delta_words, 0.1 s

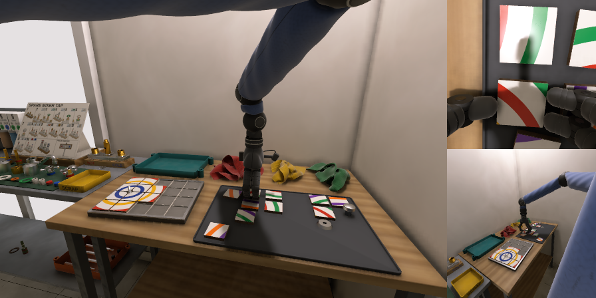R 101 376 680, 0 100 0, -22 1 -98, 51, tips 0 -37 161, 15 37 163, -15 36 162. Base. Camera 390, 0 29 96, 100 1 0

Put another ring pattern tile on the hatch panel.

R down 1 close 2t500502499i500497499m500498499
